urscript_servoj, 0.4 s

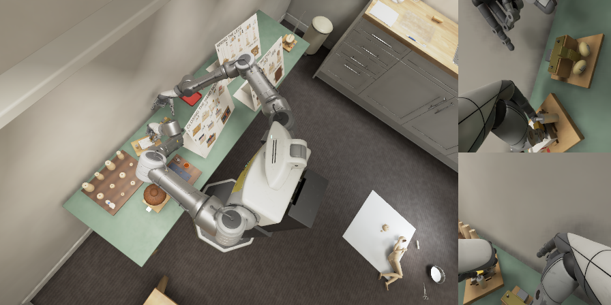R joints 61 56 -89 86 110 -11 17, 692 -197 868, -15 58 -80, 97 26 0, 74, tips 9 -10 133, 17 112 134, 6 47 81, -11 43 72. L joints 79 9 -118 76 41 -65 80, 662 -38 810, 11 51 -86, -91 39 12, 4, tips 16 -36 134, 17 -63 136, 7 -49 67, -11 -47 60. Torso joints 809. Base. Camera 214 351 2151, 2 -39 -92, -86 -48 19
servoj([1.0701, 0.9687, -1.5471, 1.5066, 1.9225, -0.1907, 0.2934]) # right
rq_move(73) # right
set_thumb([0.009, -0.010, 0.133]) # right
set_index([0.017, 0.112, 0.134]) # right
set_middle([0.006, 0.047, 0.081]) # right
set_ring([-0.011, 0.043, 0.072]) # right
servoj([1.3852, 0.1500, -2.0519, 1.3278, 0.7095, -1.1331, 1.3989]) # left
rq_move(245) # left
set_thumb([0.016, -0.036, 0.134]) # left
set_index([0.017, -0.063, 0.136]) # left
set_middle([0.007, -0.049, 0.067]) # left
set_ring([-0.011, -0.047, 0.060]) # left
set_torso([0.809])
set_base([0.000, 0.000, 0.0000])

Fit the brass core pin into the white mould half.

rq_move(74) # right
set_middle([0.007, 0.047, 0.081]) # right
servoj([1.3813, 0.1454, -2.0495, 1.3183, 0.6996, -1.1269, 1.4052]) # left
rq_move(255) # left
set_thumb([0.015, -0.046, 0.131]) # left
set_index([0.019, -0.053, 0.132]) # left
set_base([0.000, 0.000, 0.0002])
